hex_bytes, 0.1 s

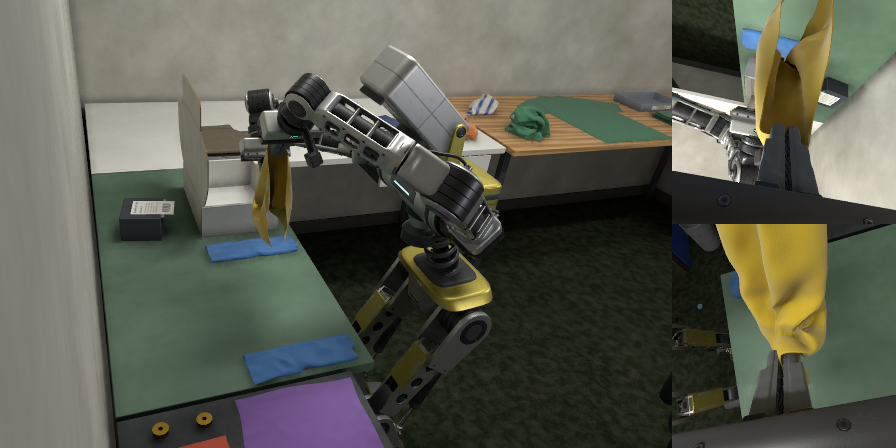R -89 614 1192, 20 82 -54, -94 0 -35, 3. L -66 451 1056, -25 74 62, -93 0 -37, 2. Base. Camera 895, 6 50 86, 99 -11 0

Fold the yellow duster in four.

8008008007F980080BF7F800800800800800800F93800800800
